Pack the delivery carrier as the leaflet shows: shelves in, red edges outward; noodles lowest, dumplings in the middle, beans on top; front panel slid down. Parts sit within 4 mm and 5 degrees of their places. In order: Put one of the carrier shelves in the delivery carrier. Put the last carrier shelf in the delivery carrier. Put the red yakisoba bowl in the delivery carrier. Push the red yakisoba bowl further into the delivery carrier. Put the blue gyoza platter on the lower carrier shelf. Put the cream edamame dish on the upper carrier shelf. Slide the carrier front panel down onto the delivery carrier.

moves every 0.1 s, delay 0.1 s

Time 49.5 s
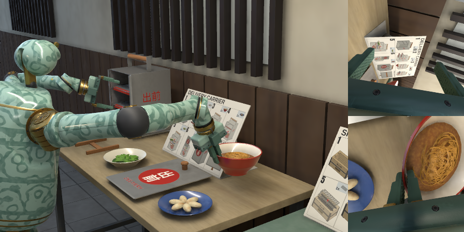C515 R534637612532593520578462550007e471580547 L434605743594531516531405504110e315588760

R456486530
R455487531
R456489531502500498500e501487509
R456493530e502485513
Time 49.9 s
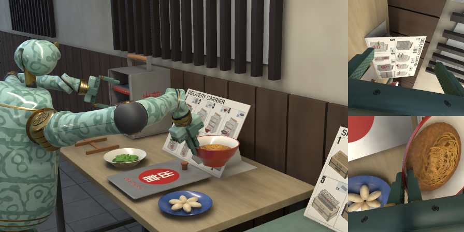C515 R516632624533592520578462550007e470576547 L435605743594531516531405504110e315588760

R455497530e503484518
R455498530502499498500e504485521
R455500530e504483526
R456501531
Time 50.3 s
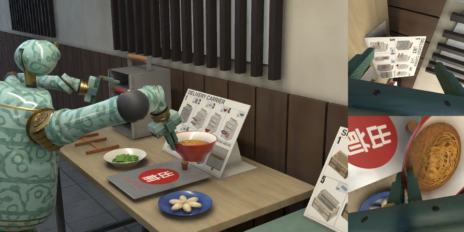C515 R498632636533592520578461549007e471569555 L435605743594531516531405504110e315588760

R456501531
R456500532
R457500532
R457500531
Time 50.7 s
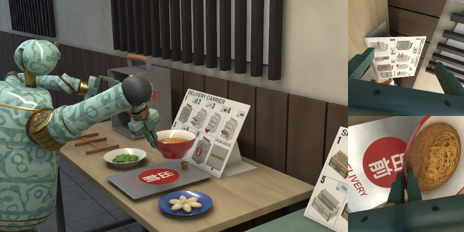C515 R480633650534592520578461549007e473562571 L435605743594531516531405504110e315588760

R458500531502500498500
R458500531
R459500530
R463500527
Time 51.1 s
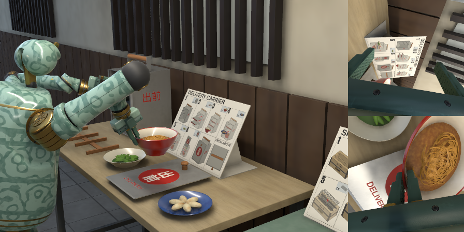C515 R462635664535592520577460549007e470555592 L435605743594531516531405504110e315588760

R472499521502499498500
R481498513
R491497506
R497497502
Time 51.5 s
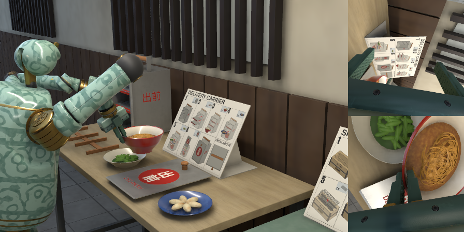C515 R450635673535591521577460549007e465552607 L434605743594531516531405504110e315588760

hold
hold
R500497499502500497500
B500503500
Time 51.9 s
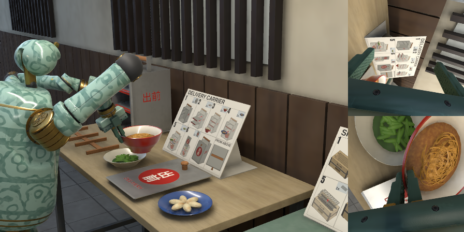C515 R449635674535591521577459549007e464552608 L435605743594531516531405504110e315588760

B500509500
B499515500
B499522501
R499497500501500497500 B499528501
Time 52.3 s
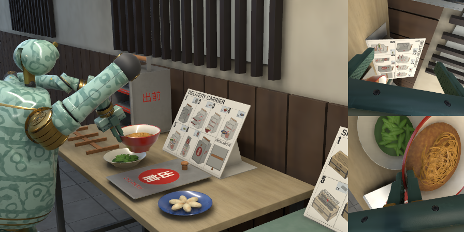C515 R446636677535591522577459549007e462552611 L432605747594531516531405504110e313588763

B499534500
B499539500
B498544500
B498549501
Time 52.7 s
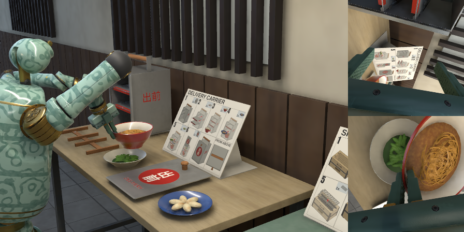C515 R438636690536591522576458549007e454552623 L423605760594531517531405504110e305588775

B498552501
B498555501
B498557501
B498559501
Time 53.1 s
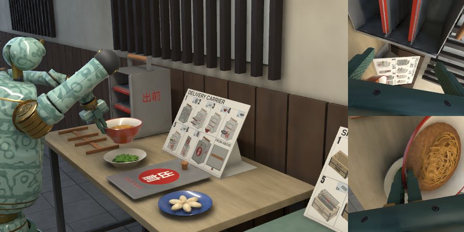C515 R425636709536591522576458549007e442552641 L410605778594531517531405504110e293588793

B498559500
B498559500
B498559501
B498557501
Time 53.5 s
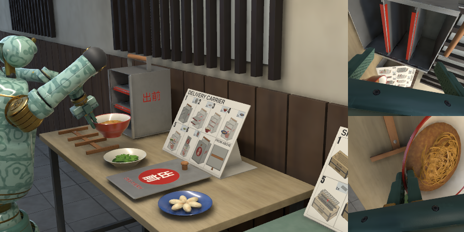C515 R411636730536591522576458549007e428552662 L396605799593531517531405504110e278588813

B498555501
B498552501
B498548500
B498543500
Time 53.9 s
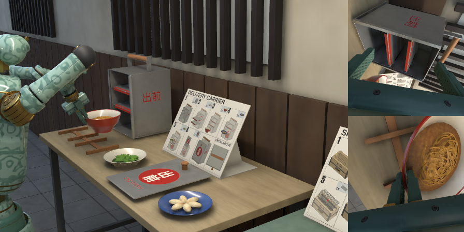C515 R397636749536591522576458550007e414552682 L382605818593531517531405504110e264588833

B499539501
B499534501
B499528500
B499521500
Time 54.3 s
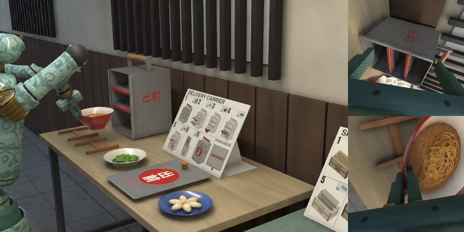C515 R388636762536591522576458550007e405552696 L373605832593531517531405504110e255588846

B499515500
B500509500
hold
hold
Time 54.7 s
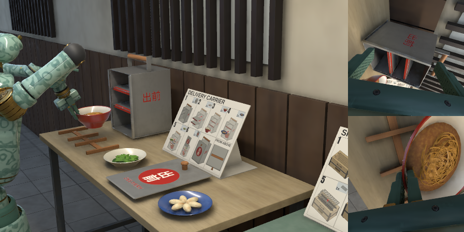C515 R385636767536591522576458550007e401552701 L370605836593531517531405504110e251588852

hold
hold
hold
hold
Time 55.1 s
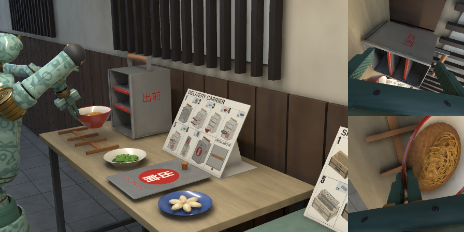C515 R385636767536591522576458550007e401552701 L370605836593531517531405504110e251588852

hold
R503502503
R509508507
R518515514
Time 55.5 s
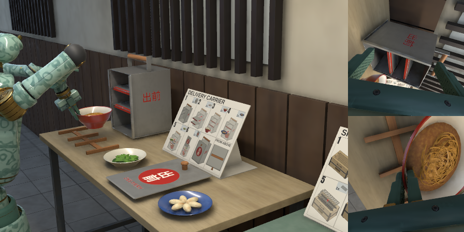C515 R386637768536591522576458550007e401552702 L370605836593531517531405504110e251588852

R525519519
R530518521500500498500
R533512523
R535506523
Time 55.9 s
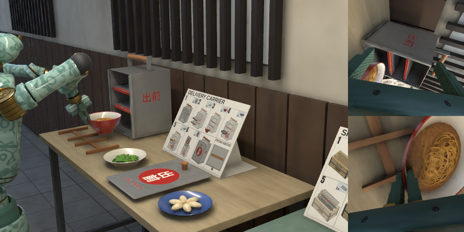C515 R398646776535591521576459551007e405562705 L370605836593531517531405504110e251588852

R536501523502501498500
R537499524
R537498524
R535498522
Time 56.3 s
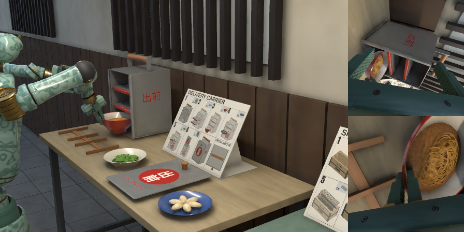C515 R413649785535592521576460550007e408570708 L370605836593531517531405504110e251588852

R533498520
R528498518
R523498515
R518497512
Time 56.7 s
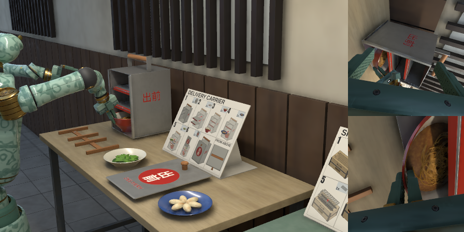C515 R427650793535591521576460550007e408578712 L370605836593531517531405504110e251588852

R513498509
R508498506
R504498504
R502498502
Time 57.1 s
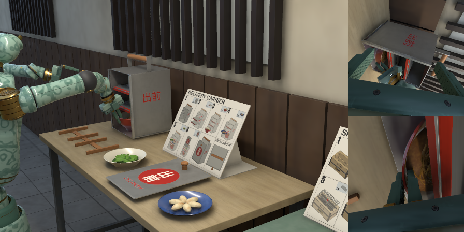C515 R432651797535591521576459550007e407582715 L370605836593531517531405504110e251588852

R501498501
R500499500
hold
R499498500
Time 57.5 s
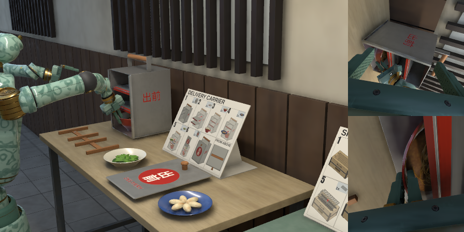C515 R432652797536591521576459550007e407583716 L370605836593531517531405504110e251588852

hold
hold
R500500500500500500511
hold
hold
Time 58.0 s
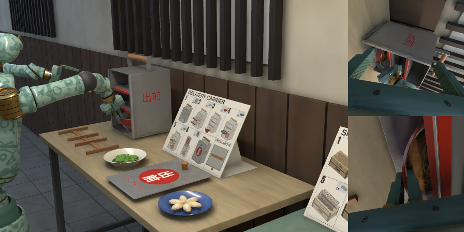C515 R433652797535591520577459550018e407583716 L370605836593531517531405504110e251588852

hold
R498496499
R496490498
R493484495500499499500
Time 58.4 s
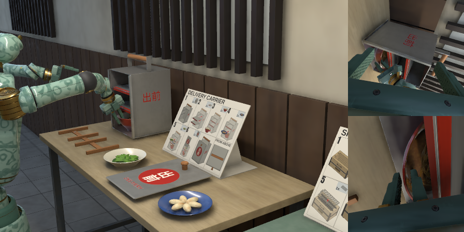C515 R432651797536591521576459550018e407582716 L370605836593531517531405504110e251588852

R490479492498497498500e499481494
R486481490495492494500e497478495
R484487488491485487500
R485495488488480482500
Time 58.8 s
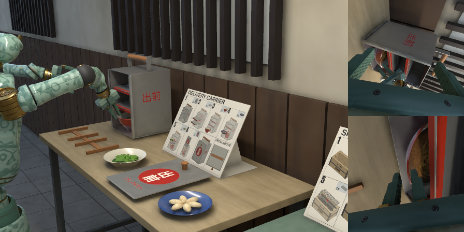C515 R427643794540589520568456558018e407575714 L370605836593531517531405504110e251588852

R488500490487477481500
R493505493487476480500
R498509497487476480500
R502511500487477480500
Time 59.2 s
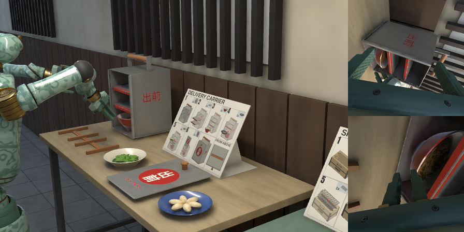C515 R423644790558579521531455584018e405571714 L370605836593531517531405504110e251588852

R504512502486477479500
R505511503487477479540
R507510505487476480540
R510508507487476480540e505516500
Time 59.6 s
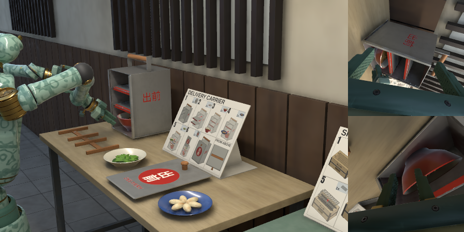C515 R425649792571564529487471595047e404574717 L370605836593531517531405504110e251588852

R510508509487476480522e510523494
R509507507489479482500e510523493
R507505505492484486500e507517494
R504503503495490491500e505511495
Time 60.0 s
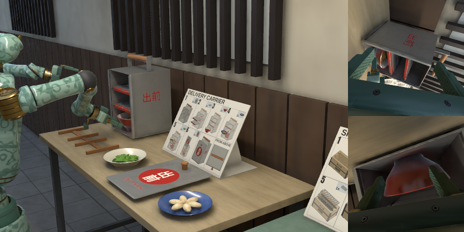C515 R429652795575551542452497588080e407582716 L370605836593531517531405504110e251588852

R501501501498495496500
R500500500
hold
hold
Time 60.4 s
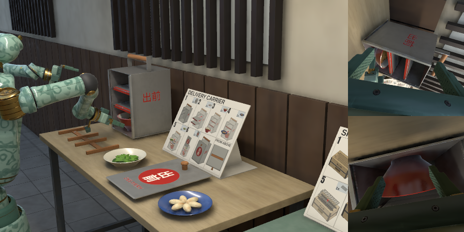C515 R430653796574549546446502584080e408584715 L370605836593531517531405504110e251588852

R503500502
R507500505
R510500507501500499500
R511499507e501509500
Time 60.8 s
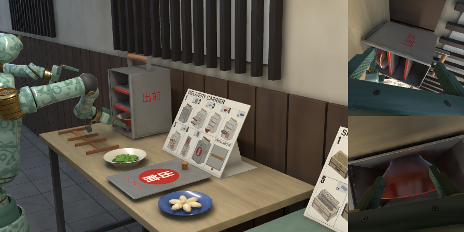C515 R432653797575548546447502585080e408585715 L370605836593531517531405504110e251588852

R511499507e503511497
R512498507e502510499
R512499507e501506500
R511499507
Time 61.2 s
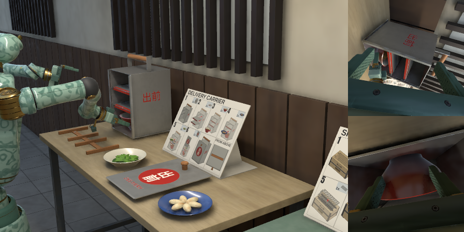C515 R437653800575548546447502584081e409589715 L370605836593531517531405504110e251588852

R509499506
R508499505
R505499503
R503499501
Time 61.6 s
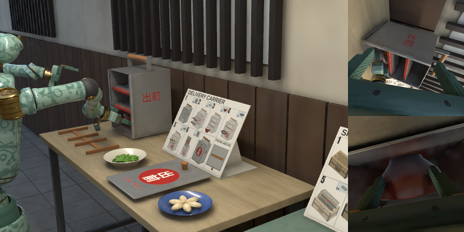C515 R441654803575548546447502585081e408590716 L370605836593531517531405504110e251588852

hold
R501499500
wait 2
R496498498
R491496494
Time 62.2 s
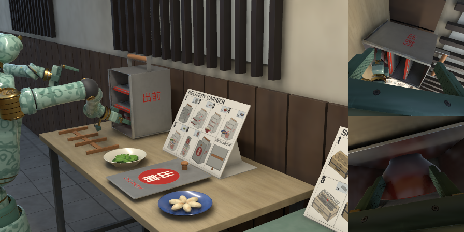C515 R442653803575548546447502584081e408590716 L370605836593531517531405504110e251588852

R483495489
R478494486
R476494484
R476494485
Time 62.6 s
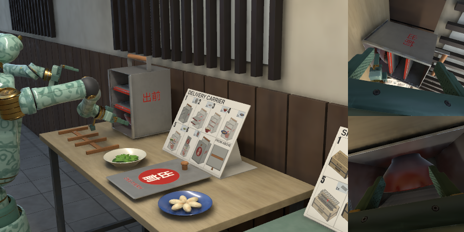C515 R434651798575547546446502584080e409588714 L370605836593531517531405504110e251588852

R481495488
R488497492
R494498496
hold
